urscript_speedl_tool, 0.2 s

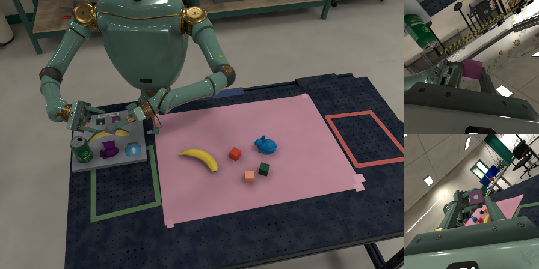R -377 916 820, 87 -19 -45, -26 60 -75, 59. L -324 921 792, -87 18 -46, 20 -71 -67, 35. Base. Camera 1170, -1 77 64, 100 1 0

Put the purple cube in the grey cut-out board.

speedl(in_tool([-0.021, 0.031, 0.078, -0.02, -0.01, 0.04]), a=5) # right
rq_move(117) # right
speedl(in_tool([0.000, 0.000, 0.000, 0.00, 0.00, 0.00]), a=5) # left
rq_move(199) # left
set_base([0.000, 0.000, 0.00])
